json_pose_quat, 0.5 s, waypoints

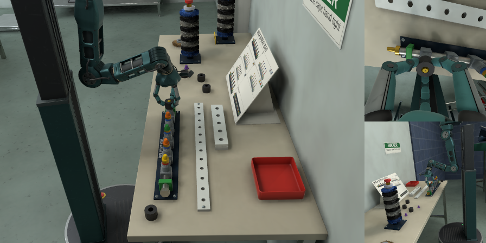R 304 2 113, 0 0 -100, -54 -84 0, 33, tips 0 -24 152, 21 12 152, -22 13 152. Base. Camera 138 -1230 895, 14 80 -58, 98 -20 -3
{"arm": {"position": [0.304, 0.002, 0.113], "rotation": [0.001, -0.960, 0.281, -0.001], "gripper": 0.033, "thumb": [0.000, -0.024, 0.152], "index": [0.021, 0.012, 0.152], "middle": [-0.022, 0.013, 0.152]}, "base": [0.000, 0.000, 0.000]}

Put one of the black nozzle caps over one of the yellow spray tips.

{"arm": {"position": [0.304, 0.002, 0.108], "gripper": 0.018, "thumb": [0.000, -0.014, 0.148], "index": [0.008, 0.005, 0.146], "middle": [-0.009, 0.005, 0.146]}, "base": [0.000, 0.000, 0.001]}
